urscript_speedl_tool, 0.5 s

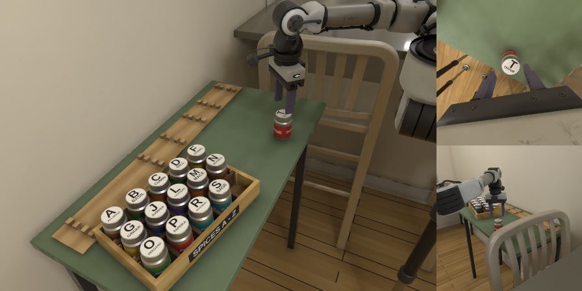R 146 467 758, 0 100 2, -28 -2 96, 58. Base. Camera 585, -4 62 78, 100 7 0

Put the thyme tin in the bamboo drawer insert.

speedl(in_tool([-0.005, 0.004, 0.011, 0.00, 0.00, 0.00]), a=5)
rq_move(120)
set_base([0.000, 0.000, 0.000])
